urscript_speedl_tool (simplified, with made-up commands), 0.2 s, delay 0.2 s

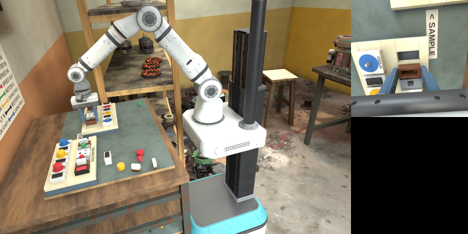R -430 498 955, 0 100 0, -96 0 -27, 45. Base. Camera 566, -3 47 88, 100 7 0

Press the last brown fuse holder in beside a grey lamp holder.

speedl(in_tool([0.000, 0.000, 0.002, 0.00, 0.00, 0.00]), a=5)
rq_move(171)
set_base([0.000, 0.000, 0.00])
